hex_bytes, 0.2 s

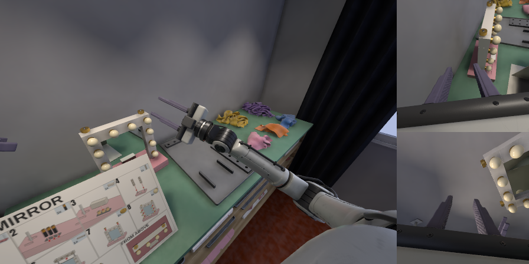R -141 193 459, -86 -23 46, -45 77 -45, 50. L -547 240 305, 31 61 73, 92 -1 -39, 50. Base. Head -30 33. Camera 567, 0 55 84, 100 0 0

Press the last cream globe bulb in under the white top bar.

done
